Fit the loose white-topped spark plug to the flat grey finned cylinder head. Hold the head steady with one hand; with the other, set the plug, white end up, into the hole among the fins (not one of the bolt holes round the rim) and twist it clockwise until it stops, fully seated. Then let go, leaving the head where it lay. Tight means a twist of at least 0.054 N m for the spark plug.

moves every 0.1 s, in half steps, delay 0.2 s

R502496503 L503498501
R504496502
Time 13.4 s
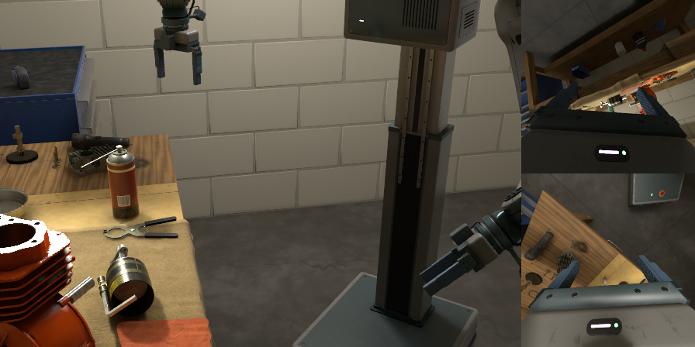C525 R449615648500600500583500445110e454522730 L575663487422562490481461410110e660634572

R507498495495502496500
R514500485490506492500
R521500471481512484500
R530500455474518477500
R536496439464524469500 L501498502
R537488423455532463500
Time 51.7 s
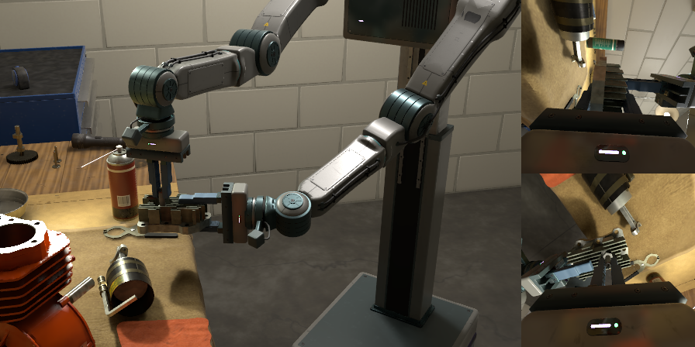C525 R454637525500600500404500529010e499584604 L462645524400501507499400500046e582614577

hold
R503498505498498501510
R503498505498498501508
hold
hold
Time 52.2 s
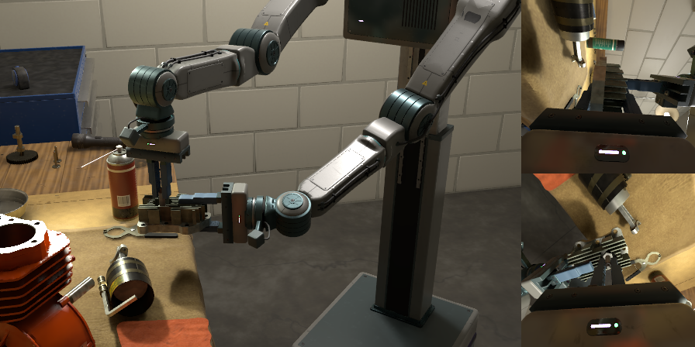C525 R453637524500600500405500531010e499584604 L462645524400501507499400500046e582614577

hold
hold
R505494504500492500500
R505494504500454500500
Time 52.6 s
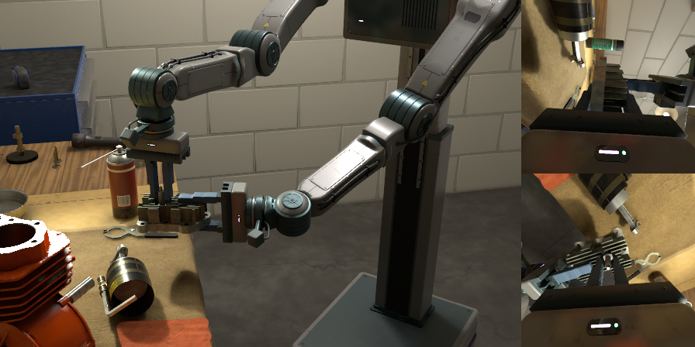C525 R453637525500600500405500530018e499585604 L462645524400501507499400500046e582614577

R505494504500408500500
R505494504500372500500
R505494504500354500500
R503494505500348500500
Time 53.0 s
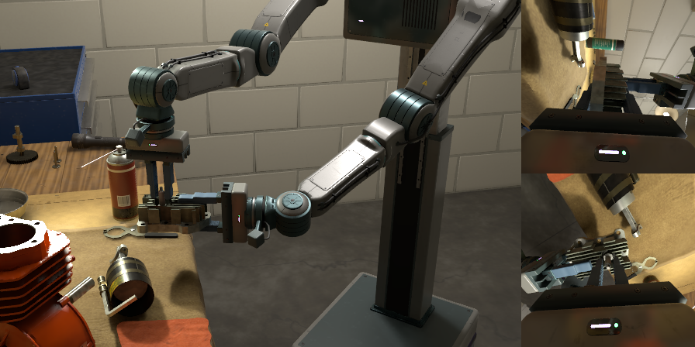C525 R454637525500600500400500503018e499584604 L462645524400501507499400500046e582614577

R503496505500346500500
R503496505500344500500
R503496505500344500500
R505494504500344500500
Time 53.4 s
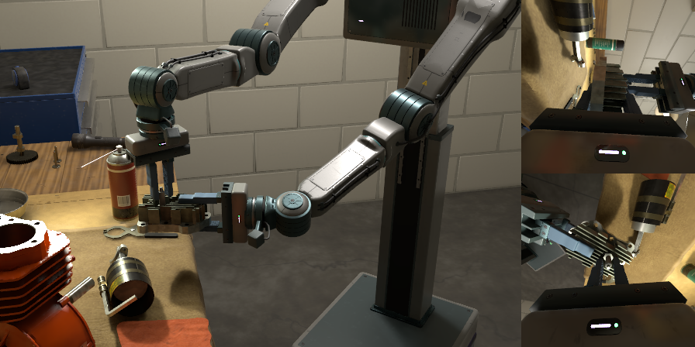C525 R453637524500600501429501430018e499584604 L462645524400501507499400500046e582614577

R505494504499344498500
R505494504499344498500
R503494505500344500500
R503496505500344500500
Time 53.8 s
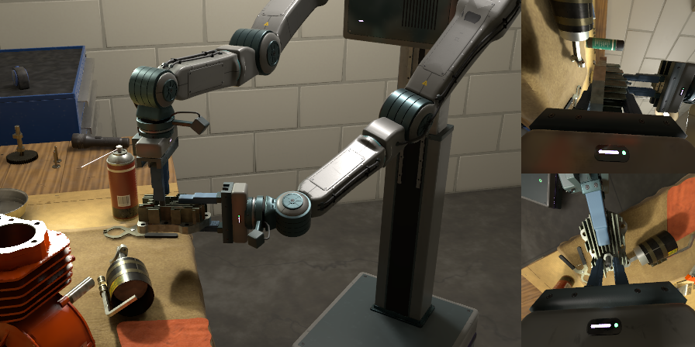C525 R454637524500600500504500400018e499584604 L462645524400501507499400500046e582614577

R503496505500344500500
R505496504500344500500
R505494504500344500500
R506494505500344500500
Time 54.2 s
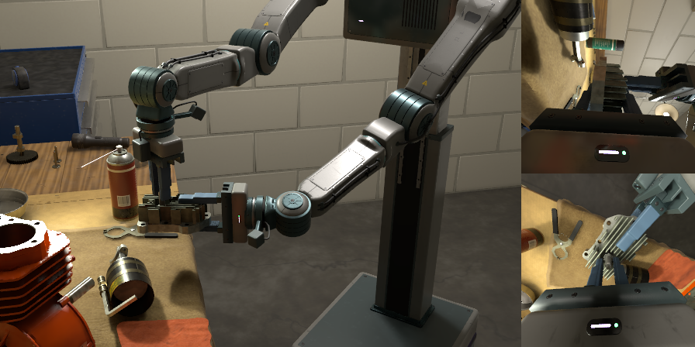C525 R453637524500600501577500437018e499584604 L462645524400501507499400500046e582614577

R505494507500344500500
R503496505499344498500
R503496505499344498500
R503494505500344500500
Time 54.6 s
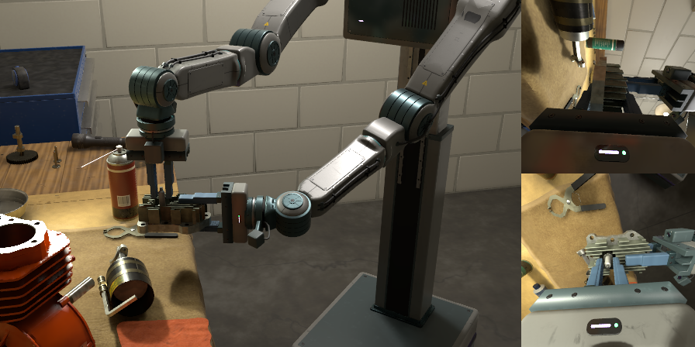C525 R454637525500600501599500515018e499584604 L462645524400501507499400500046e582614577

R505494504498344501500
R505494504498344501500
R505494504500344500500
R505494504500344500500
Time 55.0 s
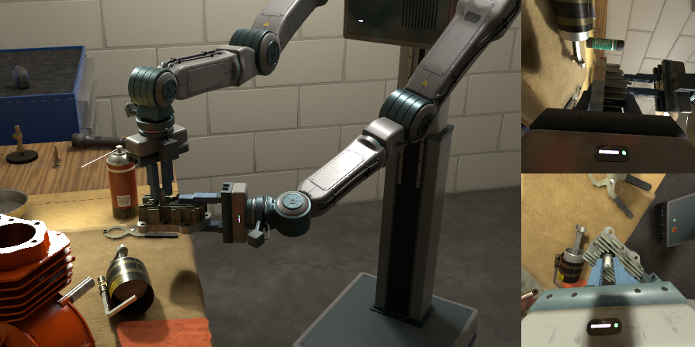C525 R454637525500600500546500589018e499585604 L462645524400501507499400500046e582614577

R503496505500344500500
R503496505500344500500
R503496505500352500500
R503494505500392500500
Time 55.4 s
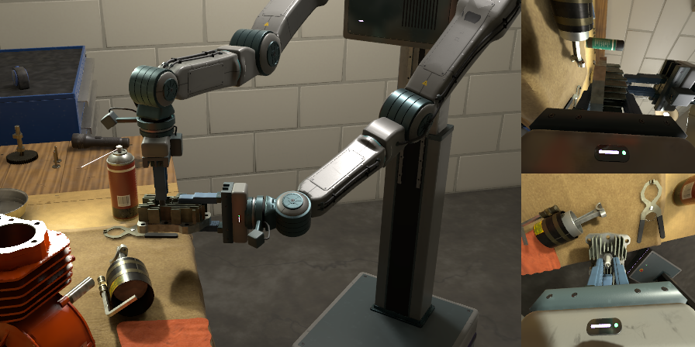C525 R454637525500600500475500597018e499585604 L462645524400501507499400500046e582614577

R505494504500436500500
hold
R505496504500490500482
hold
